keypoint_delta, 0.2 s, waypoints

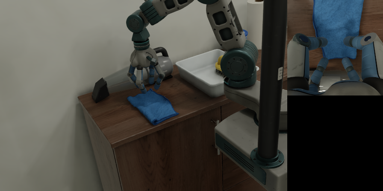R -65 617 1201, 0 100 0, -92 0 38, 55, tips 0 -36 158, 39 0 158, 0 38 157, -37 0 157. Camera 694, -6 48 87, 99 13 0

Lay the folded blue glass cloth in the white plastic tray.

R494513507489500504510500496t500505499i491500498m500491498r509500498
